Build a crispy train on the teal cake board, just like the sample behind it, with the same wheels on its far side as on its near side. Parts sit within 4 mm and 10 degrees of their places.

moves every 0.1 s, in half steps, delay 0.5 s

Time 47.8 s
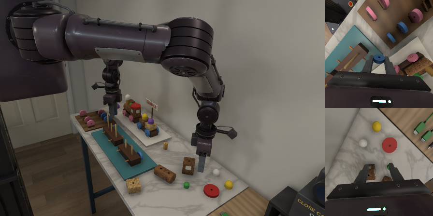C526 R541635406500600500479500402057e511520353 L444635494500600500518500598031e387532532

L558510423499466498500
L553510427499464498500
L544512438500464500500
L537514451500464500500
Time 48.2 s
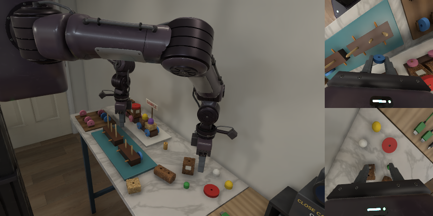C526 R541635406500600500479500402057e511520353 L458637475500600500494500600031e407539524

L527514465499464498500
L516514478499468498500
L507514489499478498500
L499514496500490500500
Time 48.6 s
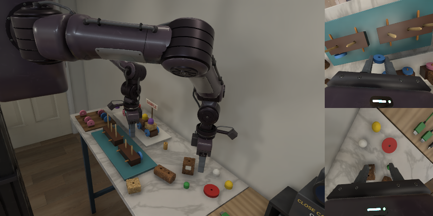C526 R541635406500600500479500402057e511520353 L471639458500600500468500595031e422545510

L497508499500496500500
hold
hold
L496498501
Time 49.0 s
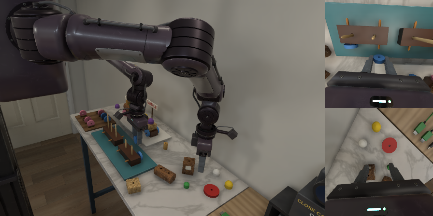C526 R541635406500600500479500402057e511520353 L477643451500600500445500583031e428549501

L496500501
L494506500
L491514497
L488516495
L486514496
